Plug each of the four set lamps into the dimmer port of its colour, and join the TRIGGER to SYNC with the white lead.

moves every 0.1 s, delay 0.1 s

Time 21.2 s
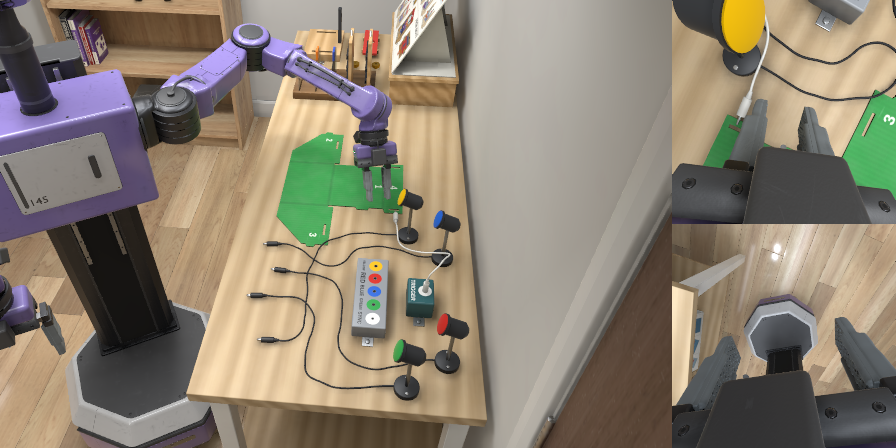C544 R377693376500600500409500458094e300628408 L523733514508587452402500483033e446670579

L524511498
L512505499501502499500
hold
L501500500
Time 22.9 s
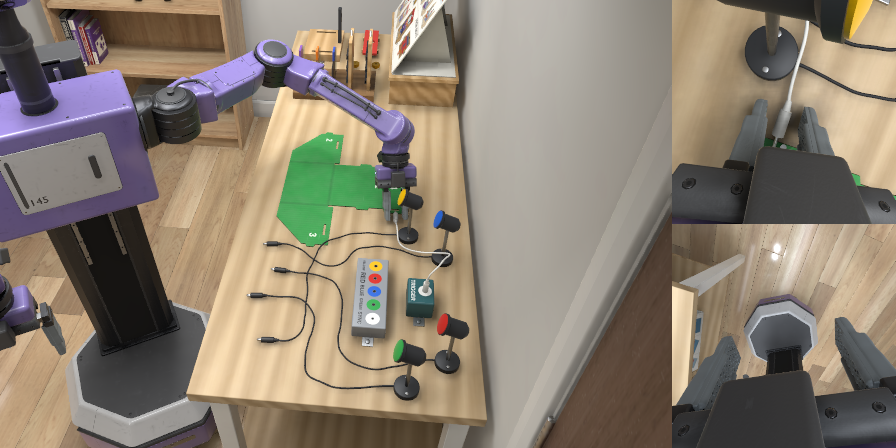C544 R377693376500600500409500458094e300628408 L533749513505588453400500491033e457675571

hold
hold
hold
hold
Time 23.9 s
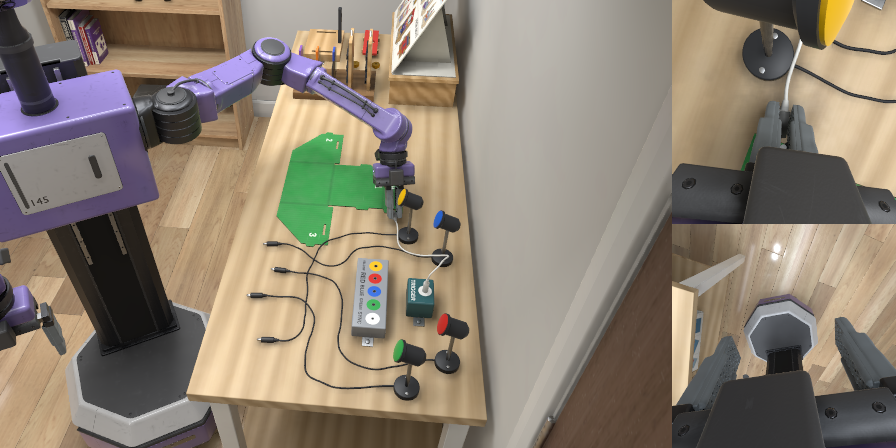C544 R378693376500600500409500458094e300628408 L531747513506588453401500488011e455674573

L447489491500482500500
L442497491500480500500e458475520
L441503490499480501500e460474516
L450509492499484501500e470479510
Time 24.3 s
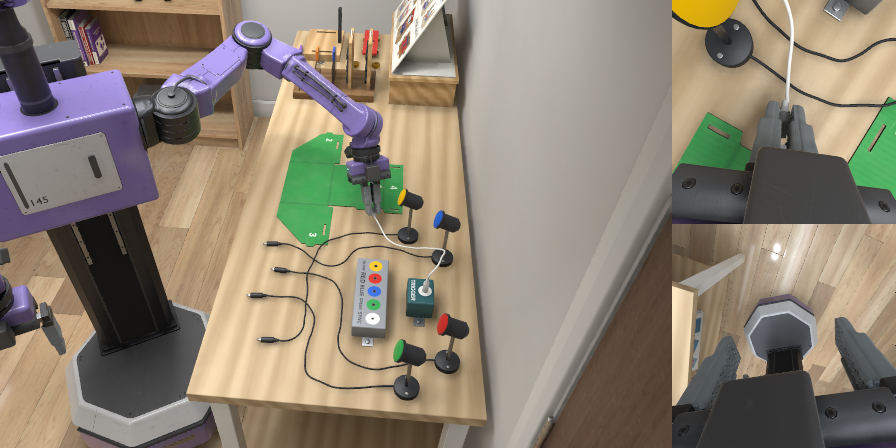C544 R377693376500600500409500458094e301628408 L516742511515588456405501470011e442666580

L461515493499489501500e482485505
L475518496
L486518497500498500519
L493512499
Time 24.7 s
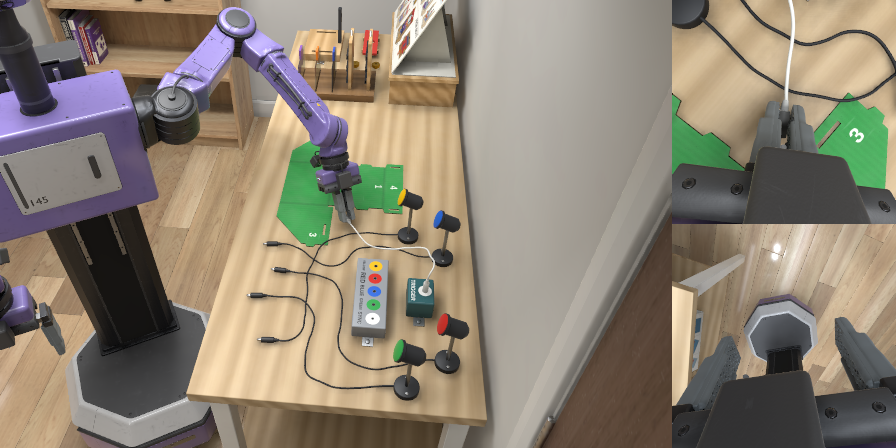C544 R377693376500600500409500458094e300628408 L502746508521588458410500456011e435661582

hold
L499502500
hold
L500499501502500501500
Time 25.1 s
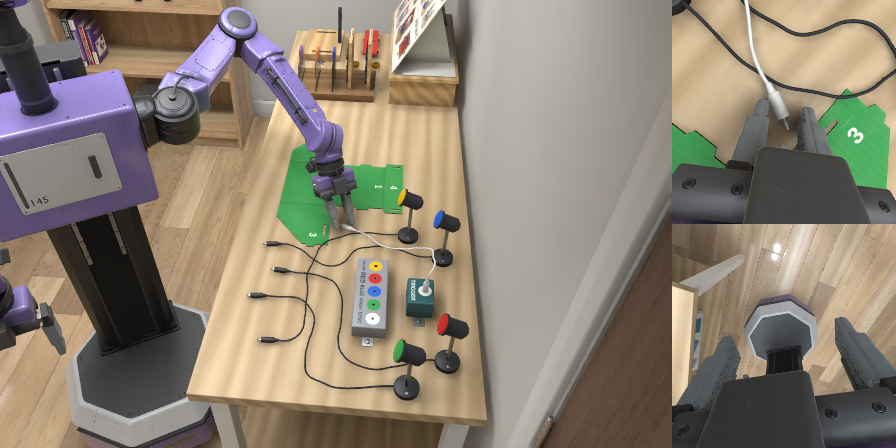C544 R377693376500600500409500458094e300628408 L500749508521588458411500455030e435661582

L500496501505500503500
L499492502511500506500
L498488503516500508500
L498487504520500510500
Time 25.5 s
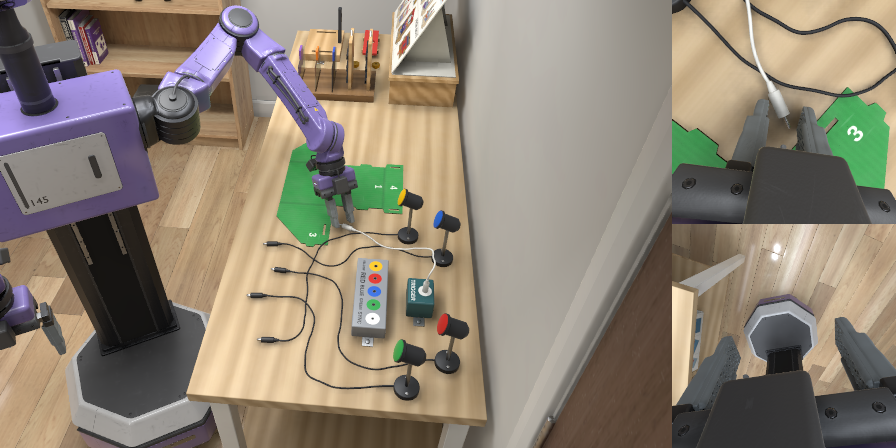C544 R377693376500600500409500458094e300628408 L500748508519591462411500455030e437659581

L498487504522500510500
L498489503523500511500
L499491502523500511500
L499493501523500511500
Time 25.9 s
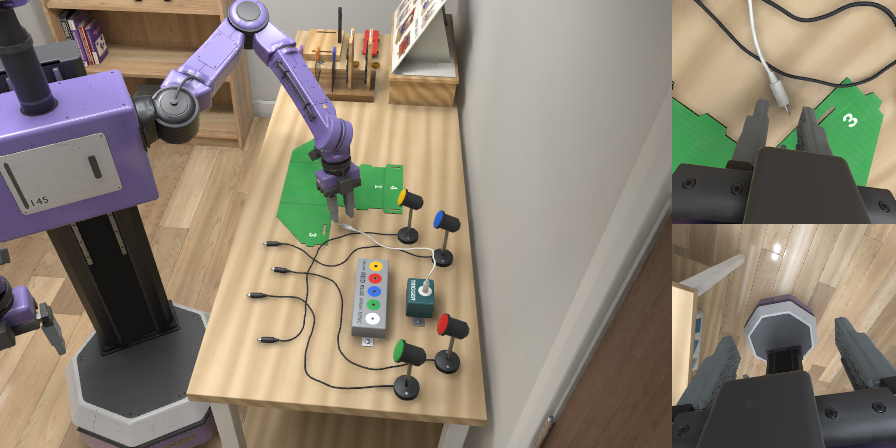C544 R377693376500600500409500458094e300628408 L499744510508598484411500455030e445652574

L500495501523500511500
L499495501523500511500
L499495500523500511500
L499494500523500511500
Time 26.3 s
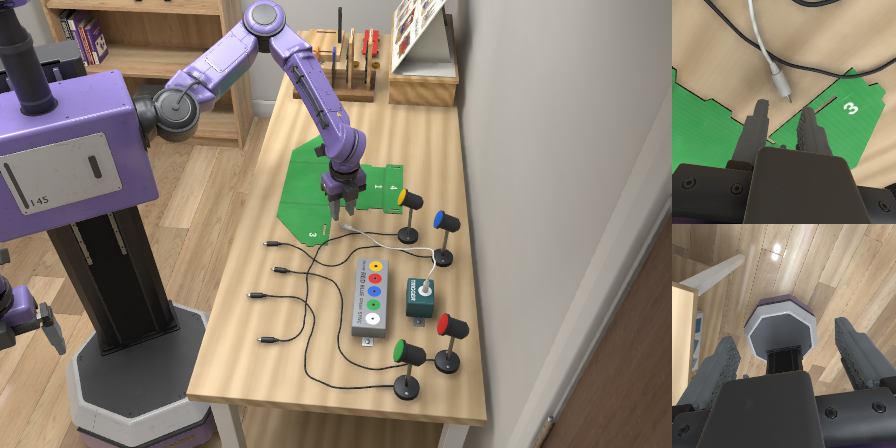C544 R377693376500600500409500458094e300628408 L499742510495599510411500455030e457650565

L500494500523500511500
L500494501523500511500
L500493500523500512500
L500493500523500512500
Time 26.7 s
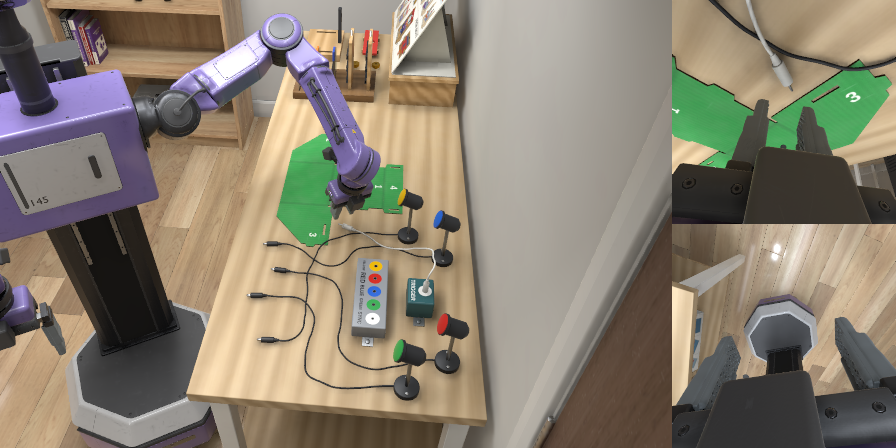C544 R377693376500600500409500458094e300628408 L499740510483592534411500455030e467653555

L499492500524500512500e523536473
L499492500523500511500e520541475
L500492500521500510500
L502494500516501507500
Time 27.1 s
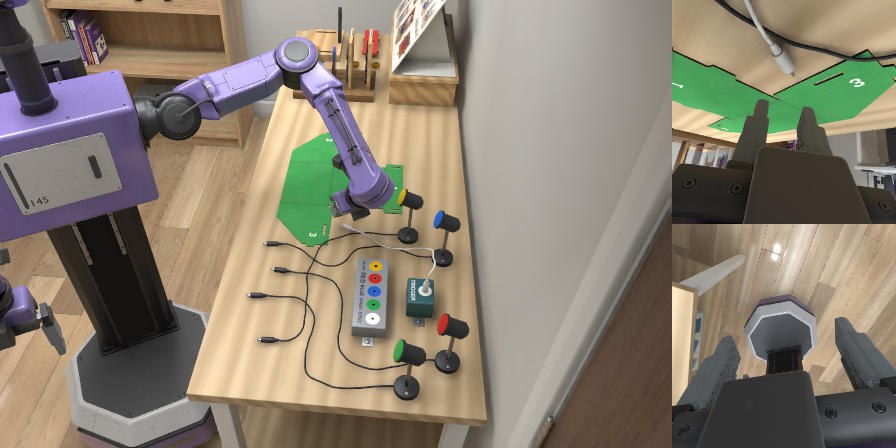C544 R377693376500600500409500458094e300628408 L499738510471577556411499454030e475664546

L502497501510501504500
L501499501505501502500
hold
hold
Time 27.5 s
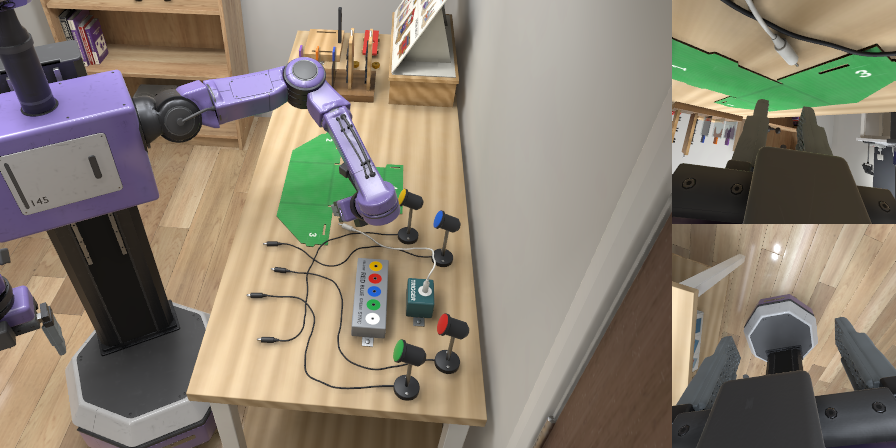C544 R377693376500600500409500458094e300628408 L499736510466567567411500455030e478671541

hold
hold
L502503499499499499511
L504508498498497499500
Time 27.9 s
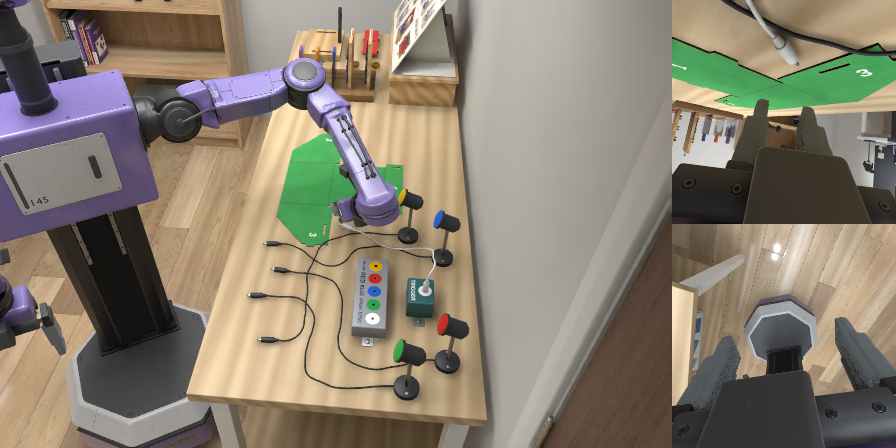C544 R377693376500600500409500458094e300628408 L499736510466566567411500455030e478671541

L509517496496494497500
L512524494494491497500
L512528494494492497500
L508527496
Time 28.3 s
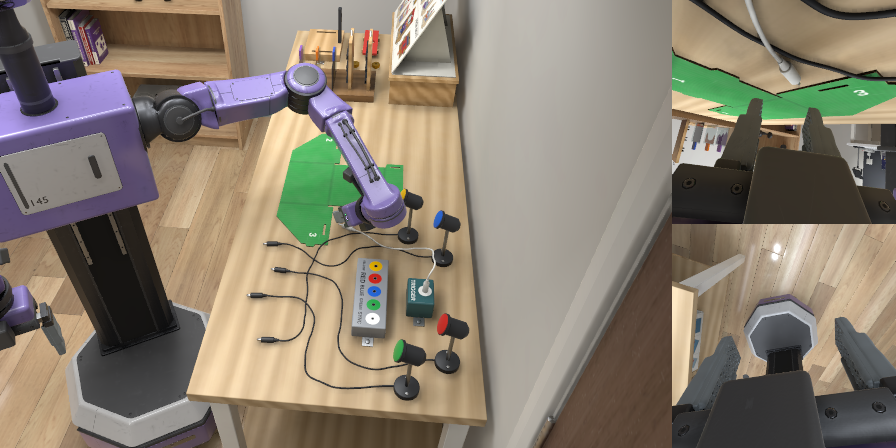C544 R377693376500600500409500458094e300628408 L502742509463570562414500449041e478674541

L504522498498498498500
L501515499
L500508499
hold
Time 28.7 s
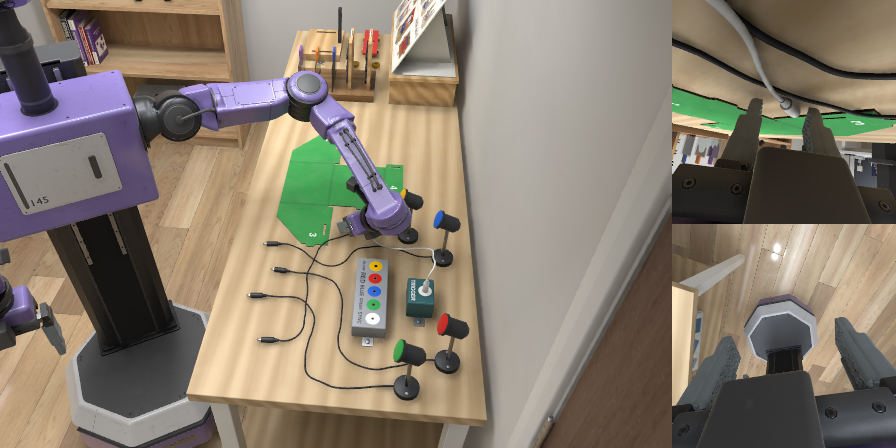C544 R377693376500600500409500458094e300628408 L503749508463572559416500446041e479678539

hold
L500500500500500500460
hold
hold
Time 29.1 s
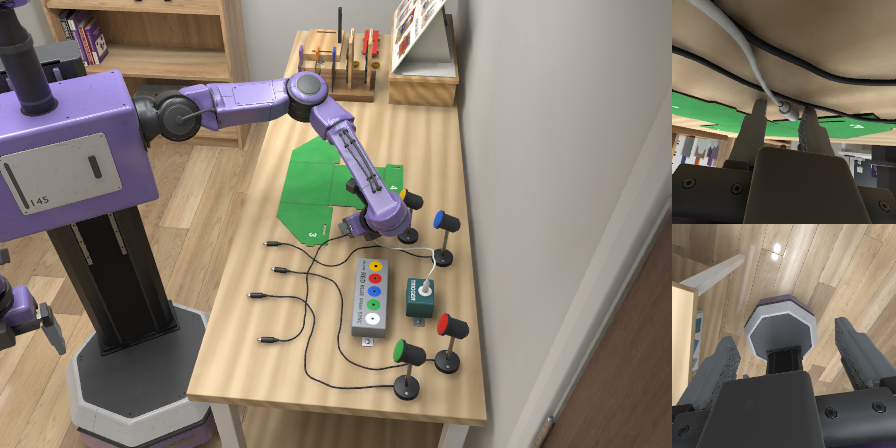C544 R377693376500600500409500458094e300628408 L503749508463572559416500446018e479678539

hold
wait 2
L498496496498500499500
L496492491495499497500
L492485481490498494500
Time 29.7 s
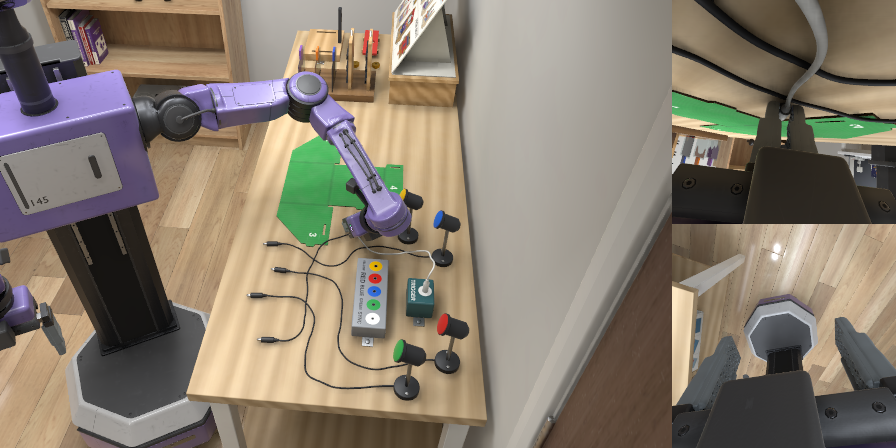C544 R377693376500600500409500458094e300628408 L503749508463572558416500446011e479678539

Re499500500 L488479472486496491500e495479514
L486475465484494488500
L486475461483491486500
L489479460483490484500
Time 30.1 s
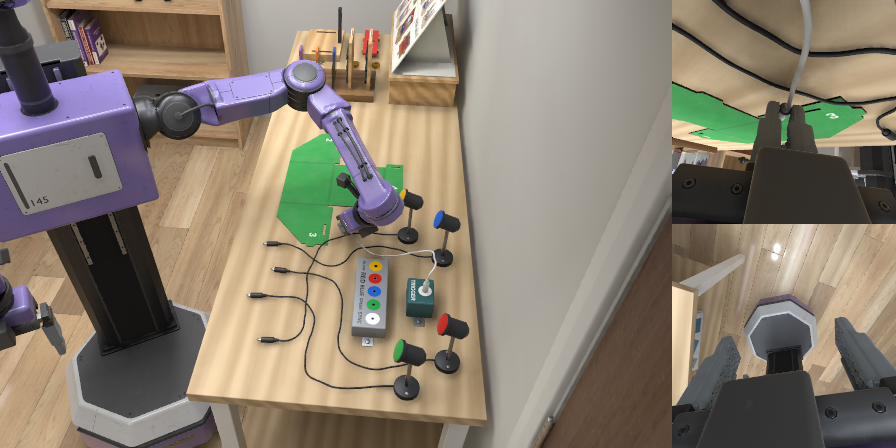C544 R377693376500600500409500458094e300628408 L500743500468582548417501444011e477672543

L492484460484489484500
L494488460486488483500
L496490461487487483500
L497491461487487483500
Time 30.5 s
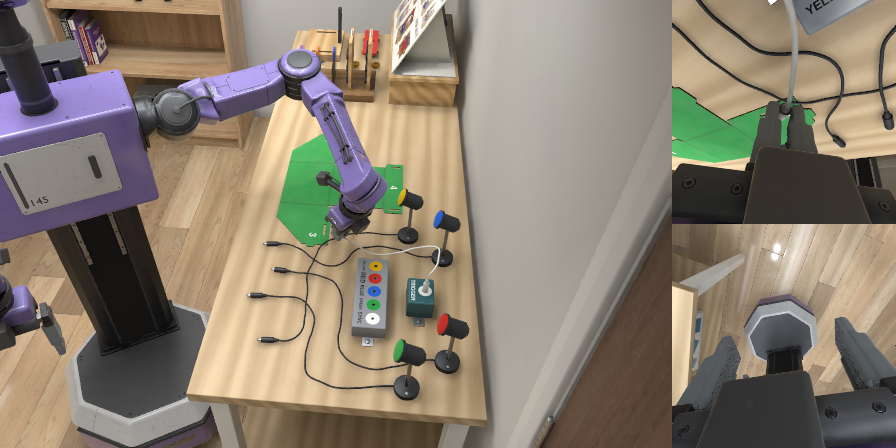C544 R377693376500600500409500458094e300628408 L497737487480594529425505434011e475668546

L498492461487487483500
L498492461487487482500
L498492461488486482500
L498492461488486482500
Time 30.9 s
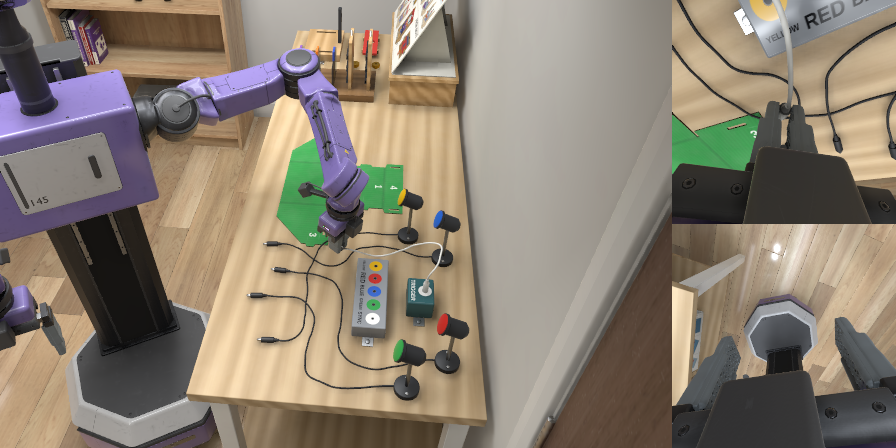C544 R377693376500600500409500458094e300628408 L497735475496599514437508423011e475668547

L499491462488487483500
L499491462488487483500
L500490463488487482500
L500491463488487482500
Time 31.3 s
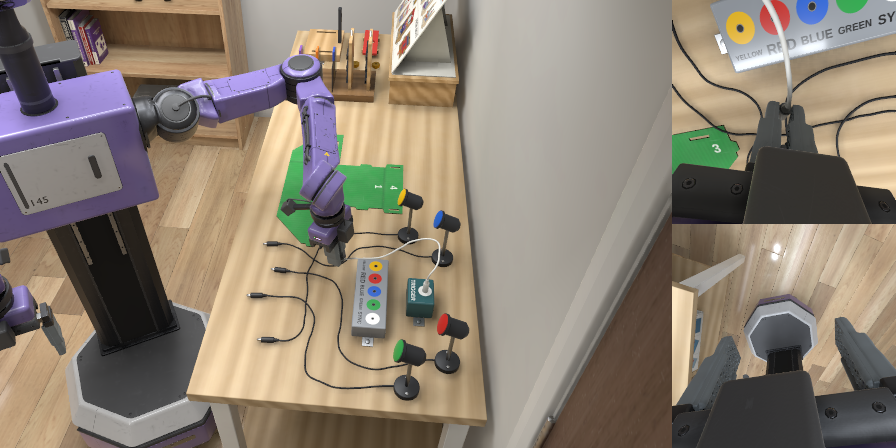C544 R377693376500600500409500458094e300628408 L497732462514599502452509413011e477671544

L501491463488487482500
L503492464488487482500
L506492465488487481500
L510494468489488481500
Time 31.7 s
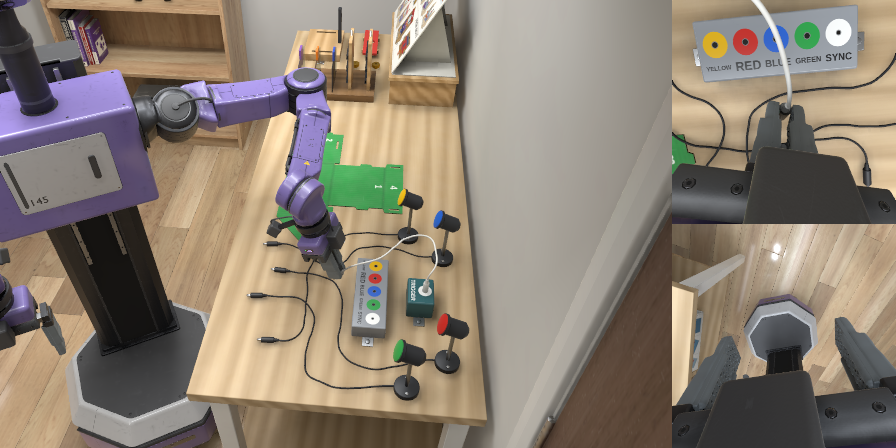C544 R377693376500600500409500458094e300628408 L497729450534594493467505406011e479676538

L514495469489488480500
L520497471490489480500e504516474
L526500474491489479500
L530504478492491480500
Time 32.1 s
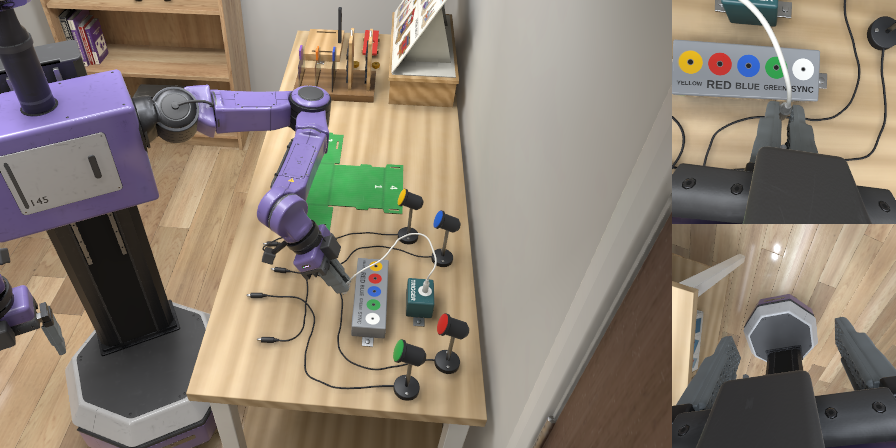C544 R377693376500600500409500458094e300628408 L501728440555583489481500402011e481683530

L531509482493492482500
L526513487495495487500
L519515493
L511511498
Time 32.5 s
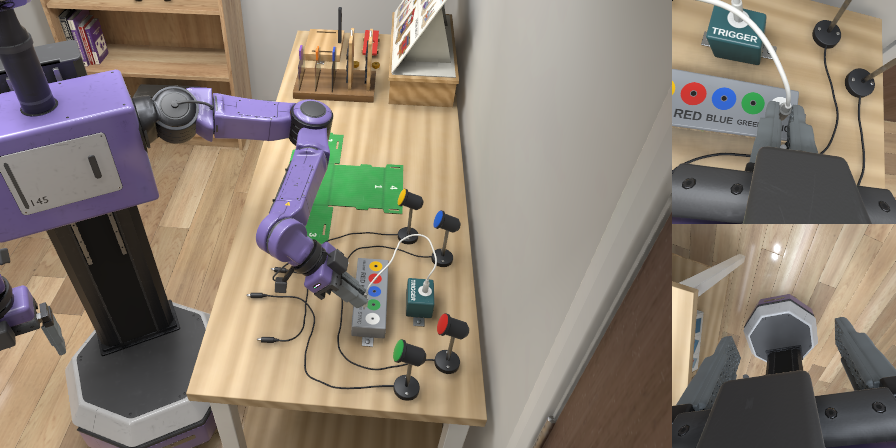C544 R377693376500600500409500458094e300628408 L511730434571569489490495401011e481687523

L505506500
hold
hold
hold
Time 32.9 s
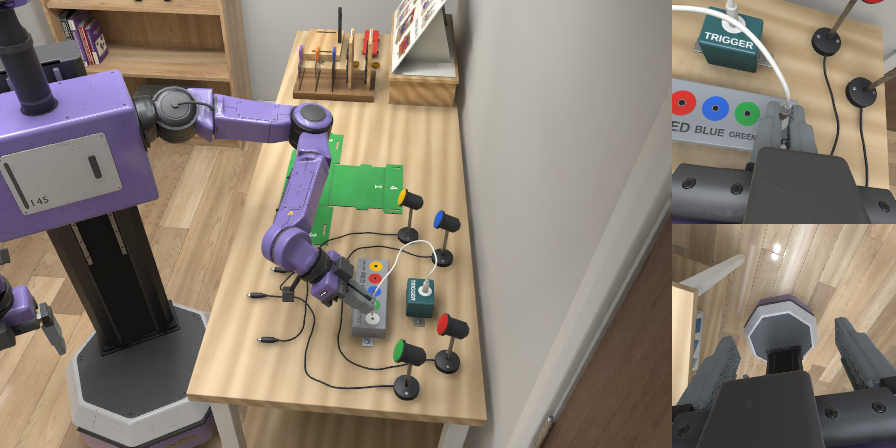C544 R377693376500600500409500458094e300628408 L514732433573567489490494401011e481688522

L500503500501500501500
L501506500501500502500
L500508500
L500508500
L500507500
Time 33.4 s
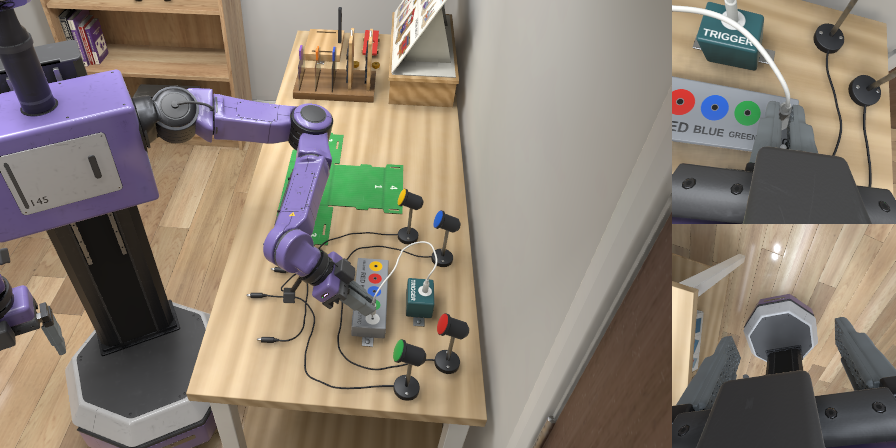C544 R377693376500600500409500458094e300628408 L514734433572569490490495401011e481688522

L500507500
L500506500
L500506500
L500505500
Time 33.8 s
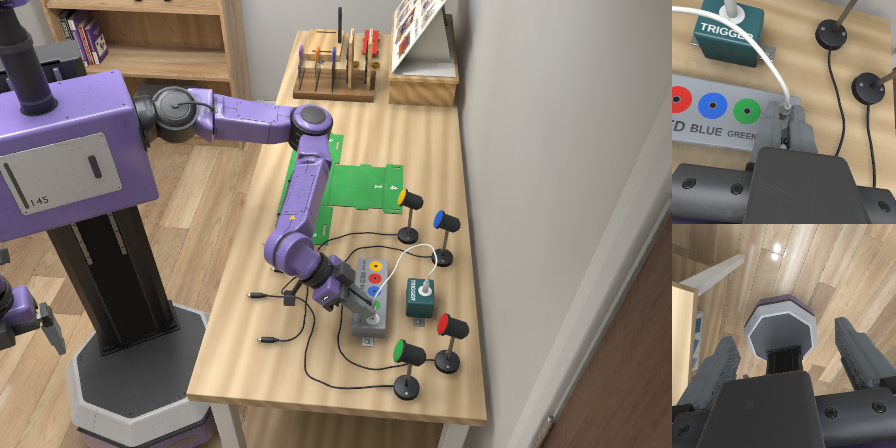C544 R377693376500600500409500458094e300628408 L514736433572568489490495401011e481689522

L500505500
hold
hold
hold
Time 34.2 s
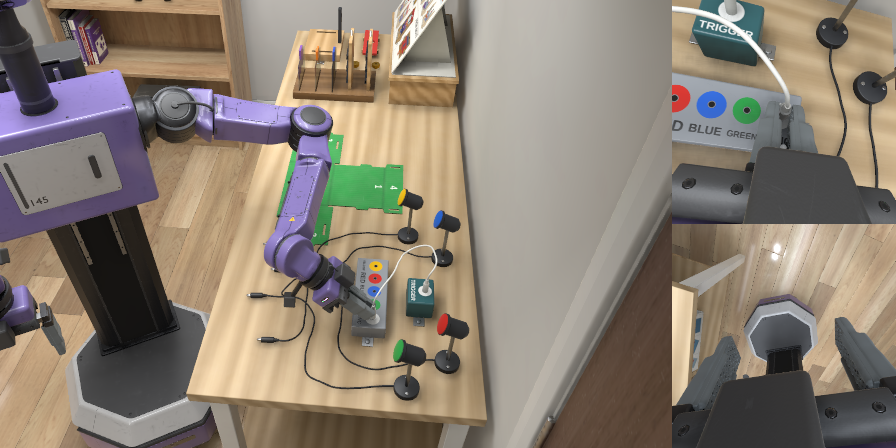C544 R377693376500600500409500458094e300628408 L514737433572568489490495401011e481689522

L500505500500500501500
L500508500
L500511500
L500513500500500502500
L500514500
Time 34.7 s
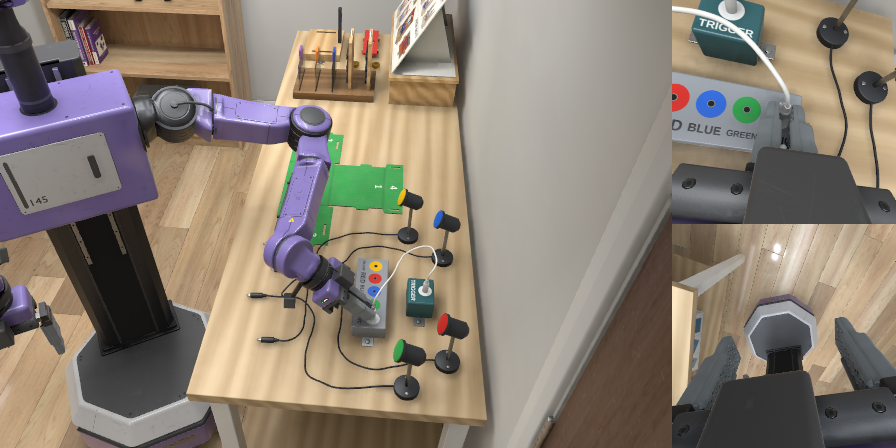C544 R377692376500600500409500458094e300628408 L514738433573568489491494401011e481689521

L500513500
L500512500
L500512500501500503500
L500508500501500503500
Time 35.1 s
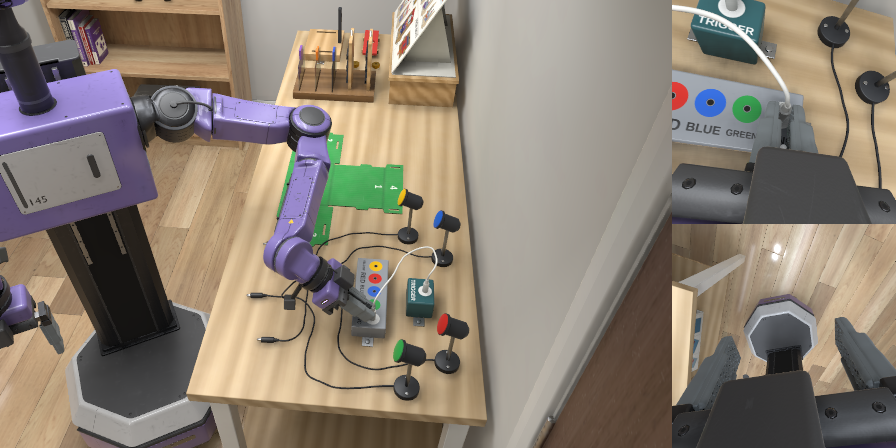C544 R377692376500600500409500458094e300628408 L514739433573567489491494401011e481689521

L500504500
L499501500501500502500
L499499500
hold
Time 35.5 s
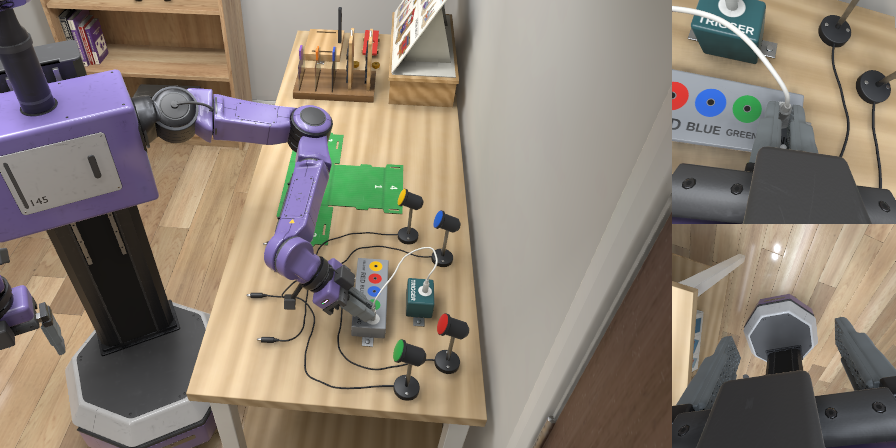C544 R377693376500600500409500458094e300628408 L514739433572568490491495401011e481689521

hold
hold
L499499500500500500511
hold
hold
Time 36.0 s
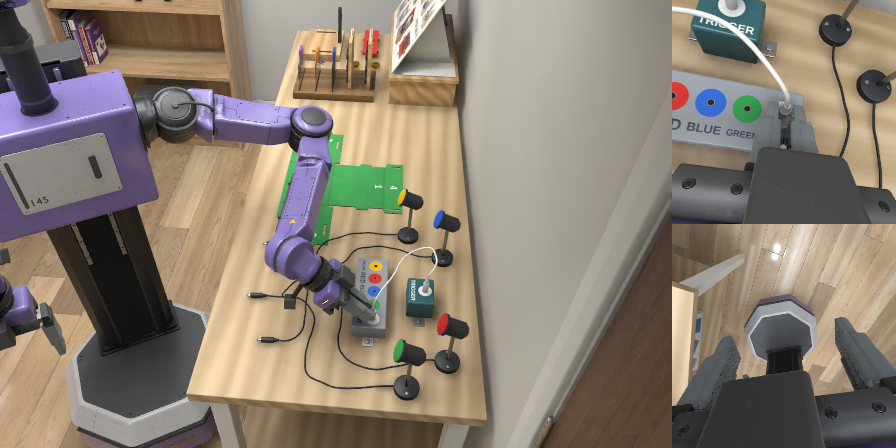C544 R377693376500600500409500458094e300628408 L514739433572569490491495401023e481689521

hold
L500499500500500501500
L495498501501501503500
L489496502502501506500
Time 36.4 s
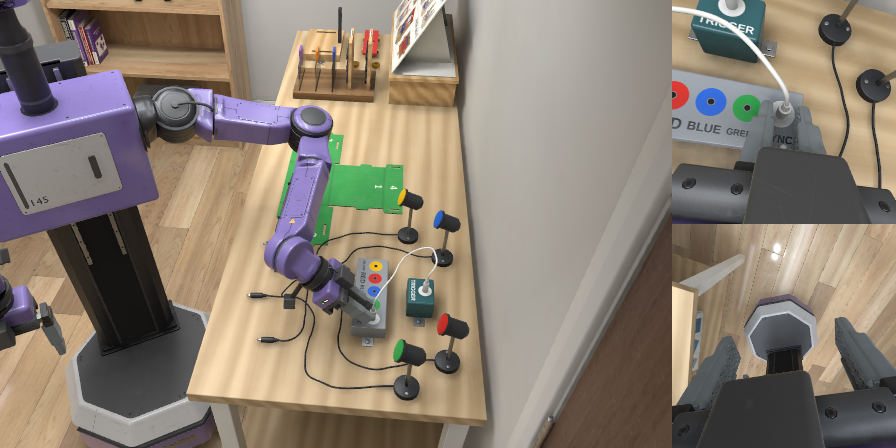C544 R377693376500600500409500458094e300628408 L514738433572569490491495401022e481689521

L477493504504500511500e500500500
L469490507506500516508
L464490509506500521500
L464491511505500524500
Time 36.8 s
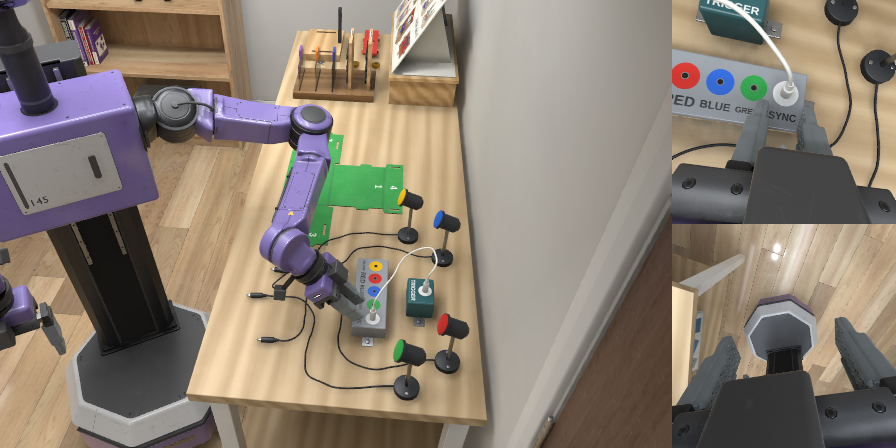C544 R377693376500600500409500458094e300628408 L506736434562578493491498400030e481688522

L466493512504499526500
L467494512503498526500
L468495512503498526500
L468495512503498526500
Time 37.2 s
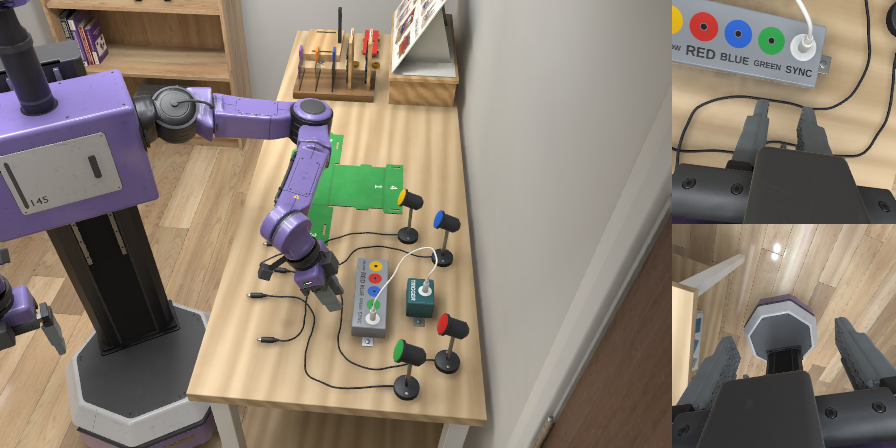C544 R377693376500600500409500458094e300628408 L495734438539592496492499400030e482685523

L468495512502498527500
L468495512502499527500
L468496512502499527500
L468498512502499527500
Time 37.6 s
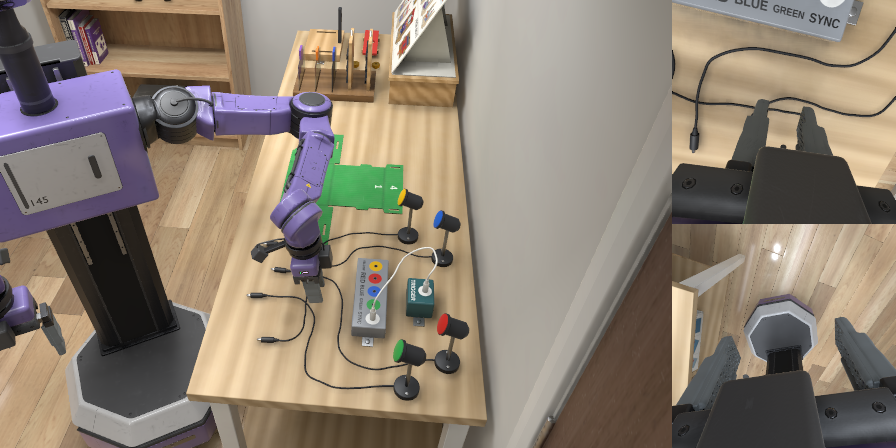C544 R377693376500600500409500458094e300628408 L485732442511599499494499400030e482683526

L468500512502498526500
L469501512502498526500
L468502512502498526500
L469503512502499526500
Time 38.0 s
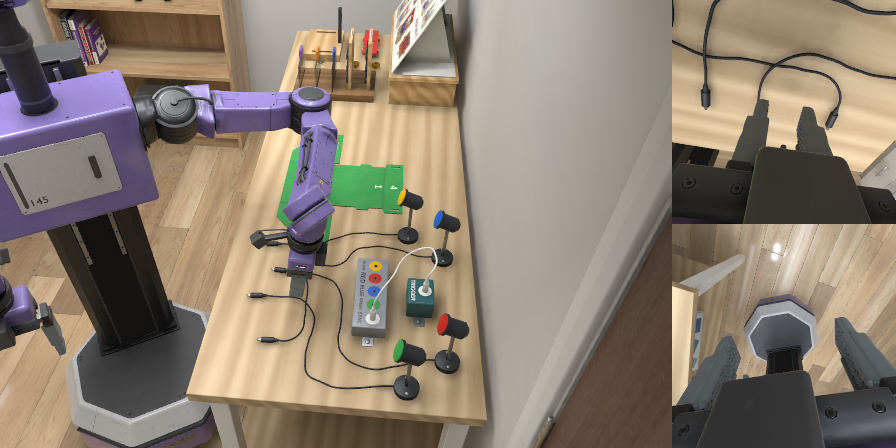C544 R377693376500600500409500458094e300628408 L475732445482598501495500400030e481681529

L469504512501499527500
L469505512501499526500
L469506512501498526500
L470506512501498526500
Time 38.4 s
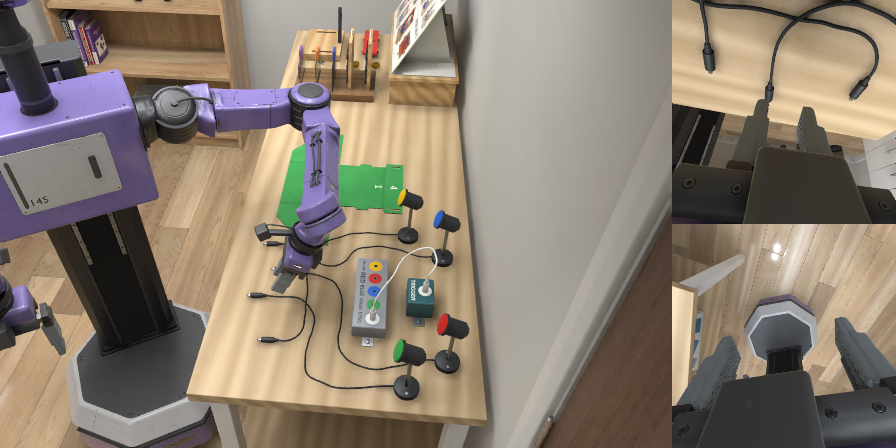C544 R377693376500600500409500458094e300628408 L465734449454589501497500400030e481680531

L471506511501499526500
L473505510501499524500
L478504508501499519500
L484503506501499514500
